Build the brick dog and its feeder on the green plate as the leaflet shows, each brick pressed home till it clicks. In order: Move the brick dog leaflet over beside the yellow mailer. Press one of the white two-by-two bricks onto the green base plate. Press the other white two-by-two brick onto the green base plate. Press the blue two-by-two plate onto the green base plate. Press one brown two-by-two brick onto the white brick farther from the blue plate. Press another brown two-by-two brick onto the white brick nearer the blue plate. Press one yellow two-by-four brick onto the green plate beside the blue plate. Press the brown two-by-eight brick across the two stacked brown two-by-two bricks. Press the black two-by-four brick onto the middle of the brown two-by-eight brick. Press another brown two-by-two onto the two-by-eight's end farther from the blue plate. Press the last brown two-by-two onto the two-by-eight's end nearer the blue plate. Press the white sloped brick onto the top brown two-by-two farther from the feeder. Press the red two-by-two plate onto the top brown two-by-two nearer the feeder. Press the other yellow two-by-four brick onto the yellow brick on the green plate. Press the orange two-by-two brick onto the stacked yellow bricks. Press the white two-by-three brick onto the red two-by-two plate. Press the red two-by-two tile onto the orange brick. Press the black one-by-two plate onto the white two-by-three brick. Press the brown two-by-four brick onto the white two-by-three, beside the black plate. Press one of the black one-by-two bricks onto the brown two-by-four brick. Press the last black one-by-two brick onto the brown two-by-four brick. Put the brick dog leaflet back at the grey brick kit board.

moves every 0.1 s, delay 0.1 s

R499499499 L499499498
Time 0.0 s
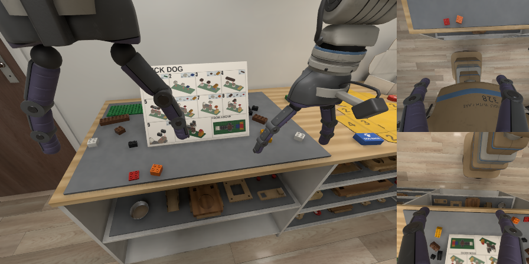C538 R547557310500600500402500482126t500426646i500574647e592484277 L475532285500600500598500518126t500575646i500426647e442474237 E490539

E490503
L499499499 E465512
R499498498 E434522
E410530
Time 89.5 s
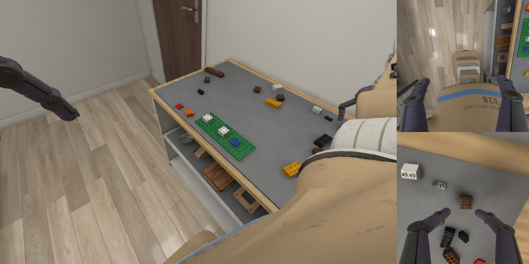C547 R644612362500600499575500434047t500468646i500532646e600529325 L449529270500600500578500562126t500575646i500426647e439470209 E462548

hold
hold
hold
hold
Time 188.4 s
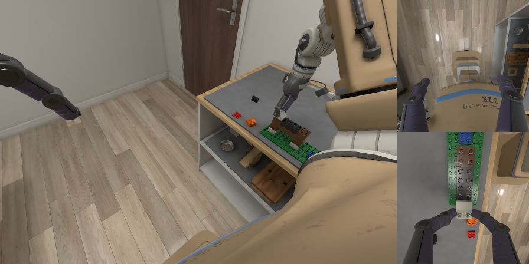C547 R575600363498600500422498437024t500481645i500522646e545494329 L450528270500600500578500562126t500575646i500426647e443470209 E462548

R500509498t500532482i500453471
hold
R500503498
R500499498
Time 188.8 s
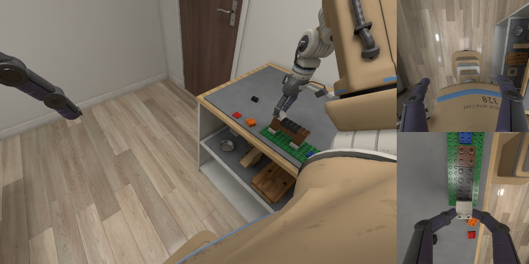C547 R575600363498600500422498437024t500481644i500522646e546494330 L450528270500600500578500562126t500575646i500426647e443470209 E462548

R500498498
hold
hold
hold
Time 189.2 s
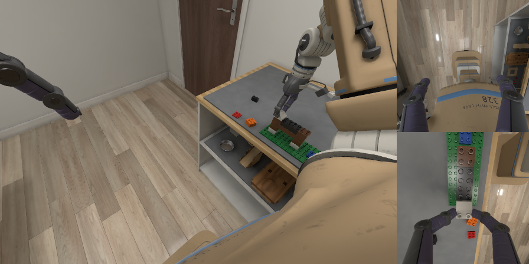C547 R575600362498600499422498437024t500481644i500522646e545494329 L450528270500600500578500562126t500575646i500426647e443470208 E462548

R500498498t500525488i500462481
Rt500509497i500486496
R500497498t500499500i500501500
R500496498t500497500i500503500
R500489499t500496500i500504500
R497482501t500491500i500507500
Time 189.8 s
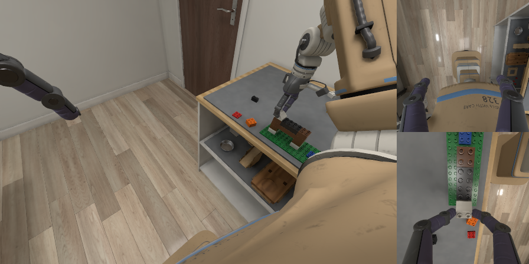C548 R575599362498600499422498437029t500479645i500525646e545493328 L450528270500600500578500562126t500575646i500426647e443470208 E462548

R483486510500499500500t500491501i500505500
R468493521500498500500t500494501
R457498530500497499500
R452501534500497499500
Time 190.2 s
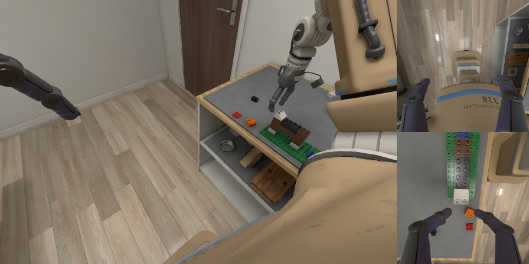C547 R565594369498600499423498436044t500470646i500530646e540493327 L450528270500600500578500562126t500575646i500426647e443470209 E462548

R452508533501497500500
R455516530501497500500
R466527522501498500500e484536518
R479534513501498500500e483541518
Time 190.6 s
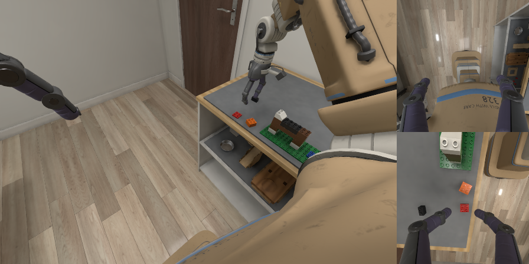C548 R548598381500600499426499433044t500469646i500530646e536500331 L450528270500600500578500562126t500575646i500426647e443470208 E462548

R490530505e488534513
R497520501501499501500e493524508
R500509498
hold
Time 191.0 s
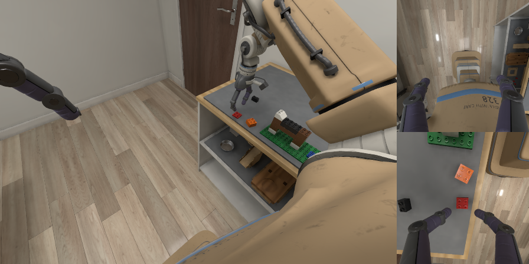C548 R542611385500600499427500431044t500469646i500530646e530513336 L450528269500600500578500562126t500575646i500426647e443470208 E462548

hold
hold
R501502499t500505500i500495500
R501507499
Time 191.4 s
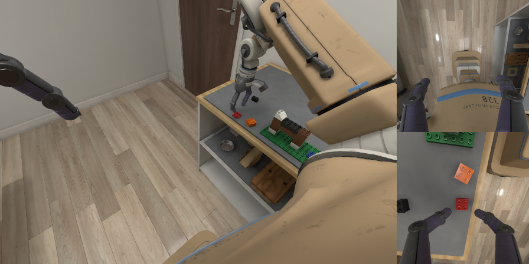C548 R542612385500600500427500431044t500470646i500530646e530514336 L450528270500600500578500562126t500575646i500426647e443470208 E462548

R500514499t500505500
R500518499501500500500t500504500i500496500
R500515499t500504499i500495499e497517504
R500509498t500512496i500482494e497514503
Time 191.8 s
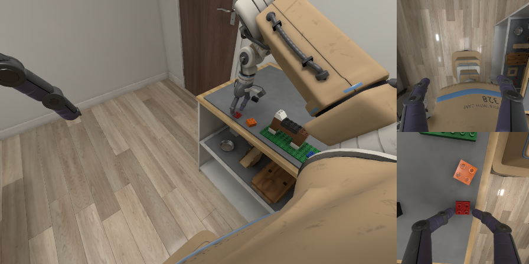C548 R542619386500600500427500431032t500476646i500525646e530518338 L450528270500600500578500562126t500575646i500426647e443470208 E462548

R500503498t500504499i500495499e499508502
Rt500510497i500487496
Rt500494502i500508503
hold
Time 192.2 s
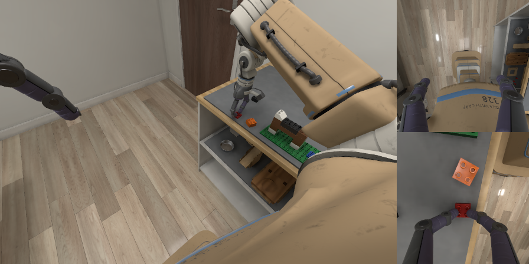C548 R542621386500600500427500431012t500485643i500513643e529521338 L450528270500600500578500562126t500575646i500426647e443470208 E462548

Rt500492503
Ri500505502
Rt500504501i500497501
Rt500505500
